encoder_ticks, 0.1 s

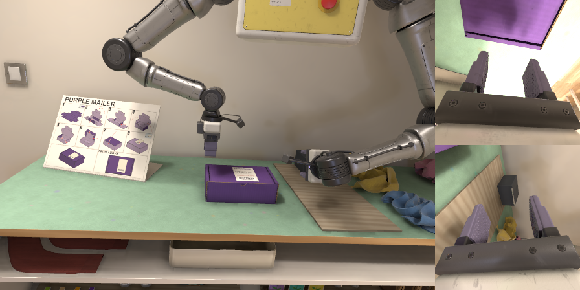R joints -3 33 -110 101 -89 -89 19, 47 -91 160, 91 31 -26, 25 10 96, 60. L joints -9 58 -80 133 0 -75 13, 41 230 160, 0 0 -100, -95 -32 0, 53. Torso joints 752. Base. Camera -879 -10 466, 93 22 -29, 25 -97 7
2010,2427,792,3193,1032,1039,2263,60,1946,2705,1143,3566,2045,1189,2197,53,752,0,0,2048

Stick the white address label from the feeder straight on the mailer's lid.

2010,2427,792,3193,1032,1038,2263,60,1939,2742,1147,3577,2045,1216,2201,60,752,0,0,2048
